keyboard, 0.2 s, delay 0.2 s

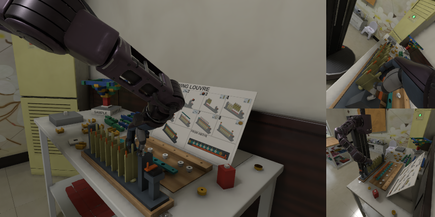R -70 247 513, -7 100 2, -65 -6 76, 14, tips 13 26 105, 20 52 106, 6 53 106, -8 34 55, -18 33 49. Base. Camera 1143, 1 23 97, 100 -2 0

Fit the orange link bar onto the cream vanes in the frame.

> a3 r14 w12 k1 e8
